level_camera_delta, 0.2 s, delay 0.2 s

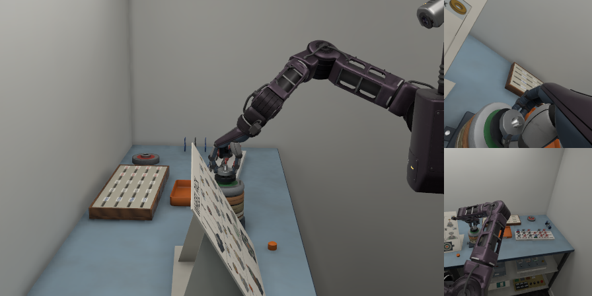R 17 428 1363, -1 100 0, -95 -1 31, 33, tips 13 18 104, 20 64 105, 5 63 105, -9 34 53, -18 33 48. Base. Camera 1492, 0 26 96, 100 -2 0

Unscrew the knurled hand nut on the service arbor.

R500500501500447500483t501528491i499485497m500484495r500500498l500500497 B500500500
